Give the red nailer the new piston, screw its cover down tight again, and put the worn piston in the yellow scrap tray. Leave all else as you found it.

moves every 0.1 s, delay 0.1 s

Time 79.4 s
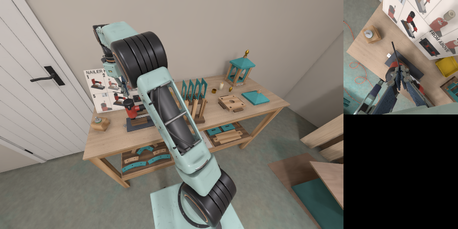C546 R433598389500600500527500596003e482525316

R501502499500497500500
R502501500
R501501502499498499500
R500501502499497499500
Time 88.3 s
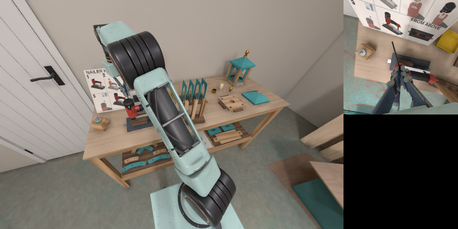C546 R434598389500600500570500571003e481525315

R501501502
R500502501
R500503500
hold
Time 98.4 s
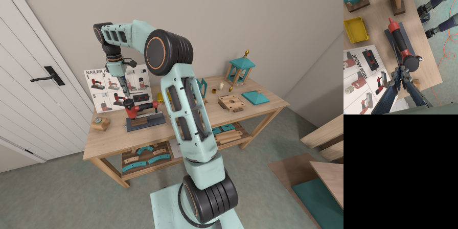C546 R435597389501600500502500400003e497526327

R500500498500558500500e497497494
R499500499500557500500
R499501500500558500500
R498500499501558500500
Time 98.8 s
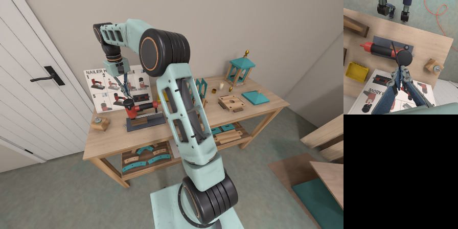C546 R435597388500600499424500435003e494524324

R498500499501558500500
R498500499500558500500
R499500500500557500500
R499500501500557500500
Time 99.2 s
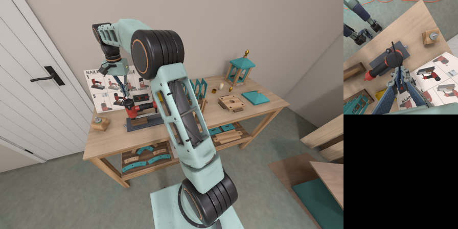C546 R434597388500600500401500517003e491524320

R499500501500559500500
R499501501500558500500
R499501501500558500500
R499500502500559500500
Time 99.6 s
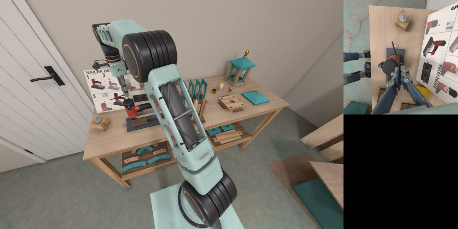C546 R434597388500600500441500581003e487524318

R499500502500558500500
R500500502500557500500
R501500502501557500500
R501500501501554500500
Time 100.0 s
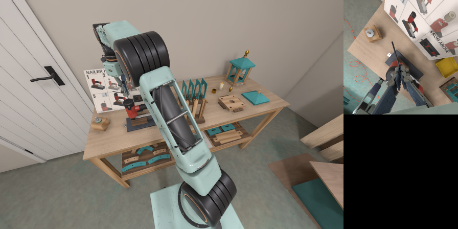C546 R434597389500600500537500593003e483525316

R500501500500533500500
R500503500500512500500
R500504501
R500503500
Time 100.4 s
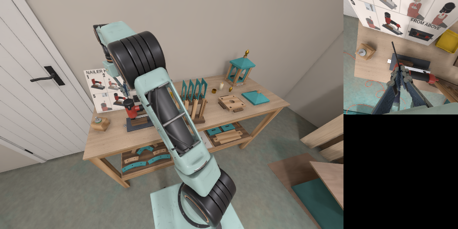C546 R434598389500600500571500571003e481525315

R500502500
hold
hold
R500501500499476500500
R499501499499451500500e509500507
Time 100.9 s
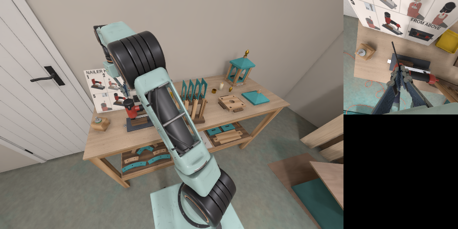C546 R434598389500600500571500571003e481525315

R500501498500443500500
R500501498500442500500
R500501498500443500500
R501501498499443500500
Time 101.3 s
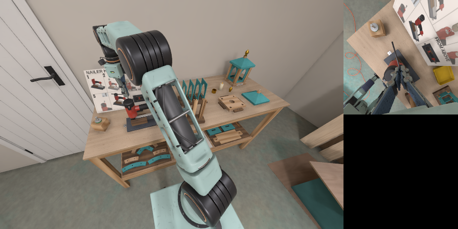C546 R433598389500600500508500600003e485524317

R501501498499443500500
R501501499499443499500
R502501499499443500500
R502501499499442500500
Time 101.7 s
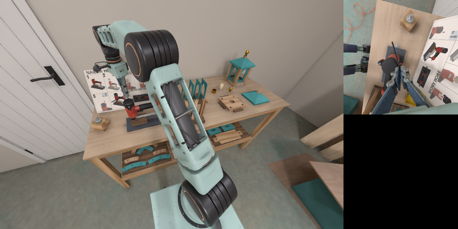C546 R434598388500600500429500570003e488524319

R502501499500441500500
R502501500500442500500
R502501500499443499500
R502501501499441499500
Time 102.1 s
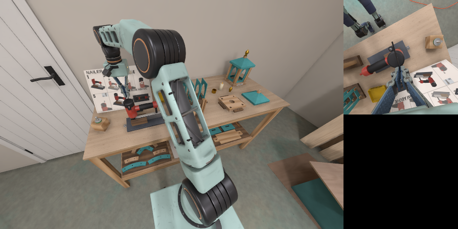C546 R434598388500600501402500479003e492523321

R502501501500441500500e510504510
R502501501500442500500
R501501501499442500500
R501501501499441499500
